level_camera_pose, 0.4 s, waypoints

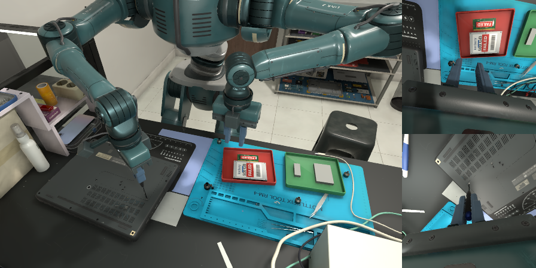R -170 492 399, 1 100 1, -62 0 79, 10. L 76 474 500, 1 100 1, 92 0 -38, 28. Base. Camera 625, -2 67 74, 100 3 0
R457623350501600501438500579010 L519619375501600501592500462028 B500500500

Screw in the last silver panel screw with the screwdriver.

R458623350501600501400501493000 L519619375500600502593500462028 B499500500
